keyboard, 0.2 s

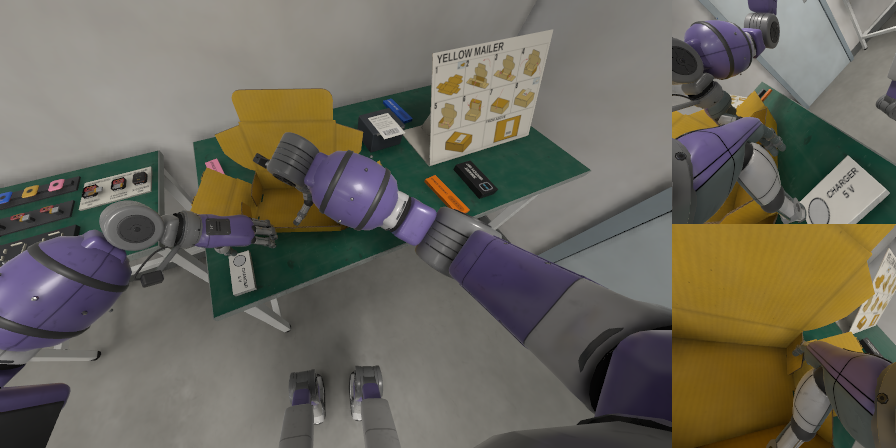R -49 475 339, -11 98 -17, 53 21 82, 96, tips 15 -36 106, 21 130 107, 4 130 108, -13 131 104. L -195 476 223, 5 98 19, -97 10 -24, 78, tips 15 -1 125, 21 -93 126, 4 -94 126, -13 -94 122. Base. Head -4 59. Camera 1316, 0 86 52, 100 0 0

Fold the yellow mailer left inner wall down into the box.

L> a10 r21 i2 x20 thumb 0 -6 0 index 0 7 0 middle 0 7 0 ring -1 7 0
